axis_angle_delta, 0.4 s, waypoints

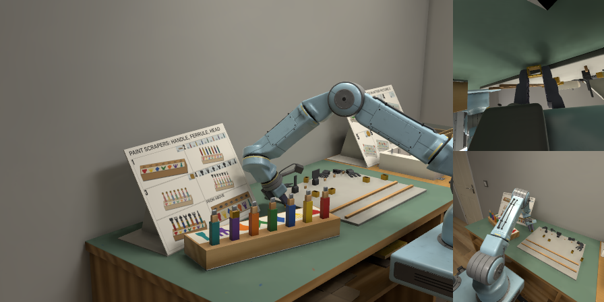R 588 123 869, -25 -52 -82, 90 -44 1, 20. Base. Camera -519 1579 1526, 66 -70 -26, -73 -69 0

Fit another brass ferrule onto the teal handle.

position: -2.4 9.4 9.1; rotation: -0.03 -0.90 -0.43 23.4; gripper: 0.0
base: 0.0 0.0 0.0
